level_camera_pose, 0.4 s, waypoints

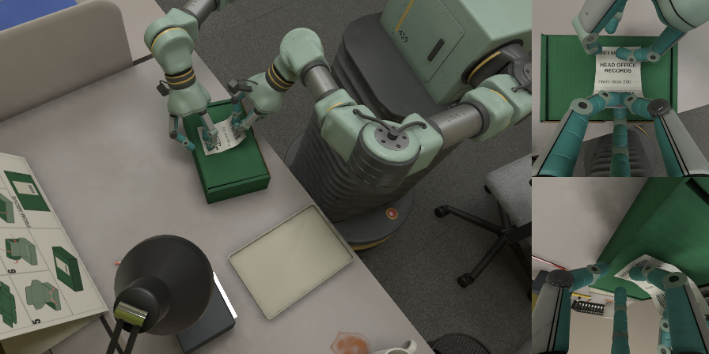R -42 822 484, 29 87 -41, 92 -13 36, 32, tips 0 -26 147, 16 13 144, -22 13 147. L 40 798 527, -46 87 -15, -70 -26 66, 0, tips 0 5 146, 6 -4 146, -7 -5 147. Base. Camera 1660, 12 89 44, 99 -13 0
R490706371529587459592487536032t500500500i500500500m500500500 L510699382454587485430474566000t500500500i500500500m500500500 B500500500

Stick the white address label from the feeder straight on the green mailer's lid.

R490706371528587459592487536040i514501504 L510699382454587485430475566000t500491495i490506494m512507492
